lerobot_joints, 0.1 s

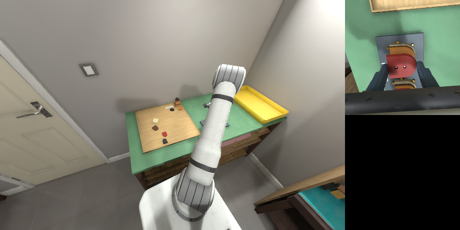R joints 48 45 92 0 43 -134, 452 -442 905, 0 0 -100, 100 -8 0, 55. Torso joints 544. Base. Head -25 45. Camera -3 116 1578, 64 -30 -71, -42 -91 0
{"j1.pos": 48.5, "j2.pos": 44.9, "j3.pos": 91.7, "j4.pos": 0.1, "j5.pos": 43.5, "j6.pos": -134.2, "grip.pos": 50, "t1.pos": 544.4, "forward.pos": 0.0, "left.pos": 0.0, "turn_left.pos": 0.0, "pan.pos": -24.9, "tilt.pos": 45.0}

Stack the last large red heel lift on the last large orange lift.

{"j1.pos": 48.5, "j2.pos": 45.7, "j3.pos": 91.8, "j4.pos": 0.1, "j5.pos": 42.5, "j6.pos": -134.2, "grip.pos": 43, "t1.pos": 544.4, "forward.pos": 0.1, "left.pos": 0.0, "turn_left.pos": 0.0, "pan.pos": -24.9, "tilt.pos": 45.0}
